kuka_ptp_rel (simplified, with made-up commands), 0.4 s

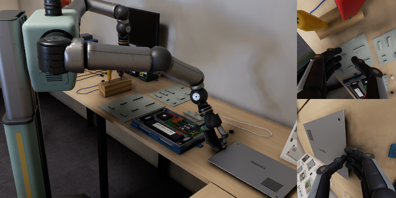R joints 87 0 -128 50 -73 -14 23, 707 -214 812, 33 -52 -78, -43 66 -62, 0, tips 0 -8 145, 23 4 146, 0 6 147, -23 3 146. L joints 141 78 -140 135 -84 7 -37, 357 378 954, 1 0 -100, 100 0 1, 24, tips 0 22 145, 23 -20 147, 0 -20 147, -23 -20 147. Torso joints 718. Base. Camera 197 -1235 1532, 17 89 -42, 98 -17 2

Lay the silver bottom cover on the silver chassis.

R: PTP_REL {A1 -0.75, A2 -1.61, A3 -0.17, A4 -4.16, A5 0.39, A6 1.24, A7 -1.64}
R: GRIP(17.3)
R: SET_thumb({thumb_x 0.0, thumb_y -12.5, thumb_z 1.1})
R: SET_index({index_x 0.0, index_y 11.2, index_z 0.1})
R: SET_middle({middle_x 0.0, middle_y 13.3, middle_z -0.1})
R: SET_ring({ring_x 0.0, ring_y 13.2, ring_z 0.1})
L: GRIP(24.0)
